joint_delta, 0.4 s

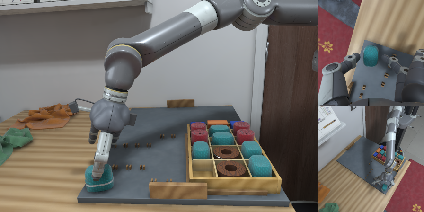R joints -21 79 29 36 -48 58 91, 803 429 89, 28 20 -94, 39 -92 -7, 61, tips 0 -43 176, 30 122 159, 0 41 178, -30 123 158. Torso joints 809. Camera 504 932 423, 23 -92 -31, -97 -22 -6

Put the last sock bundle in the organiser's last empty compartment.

R498513500490502495494478t500512500i500502498m500488500r500502499
